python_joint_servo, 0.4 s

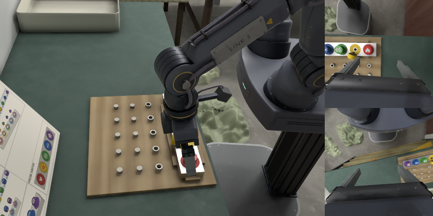R joints -14 7 28 107 -18 81 46, 312 -84 306, 0 0 -100, 0 100 0, 110. L joints 14 26 -16 89 -17 69 -15, 402 434 142, -21 -2 -98, -9 100 0, 110. Torso joints 528. Base. Camera 491 890 679, -4 -74 -67, -100 -2 7
right.servo_j([-0.237, 0.116, 0.480, 1.869, -0.318, 1.417, 0.810])
right.gripper.move(0.110)
left.servo_j([0.245, 0.458, -0.280, 1.547, -0.290, 1.201, -0.259])
left.gripper.move(0.110)
torso.move(0.528)
base.move(0.000, 0.000, 0.000)

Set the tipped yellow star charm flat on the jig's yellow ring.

right.servo_j([-0.237, 0.114, 0.480, 1.870, -0.317, 1.417, 0.810])
left.servo_j([0.155, 0.724, -0.260, 1.344, -0.321, 1.483, -0.218])
left.gripper.move(0.061)
